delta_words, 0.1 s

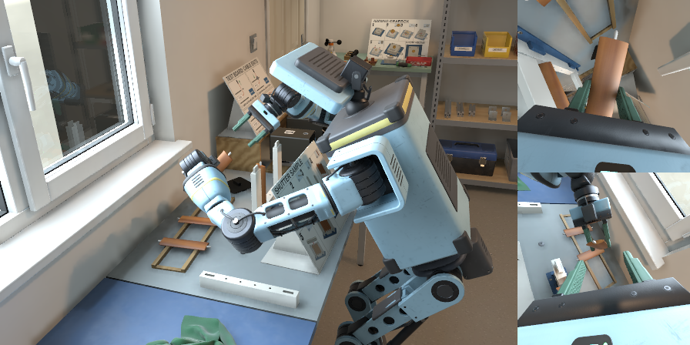R -71 597 1606, -75 59 -31, -65 -57 51, 69. L -175 708 1565, 19 50 85, -62 -60 50, 46. Base. Camera 914, -1 42 91, 100 3 0

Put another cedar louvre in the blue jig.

R left 1 near 13 tipaway 1 ccw 3 tipleft 1 L right 7 up 12 away 4 tipaway 2 ccw 1 tipright 2 close 11 B500500500
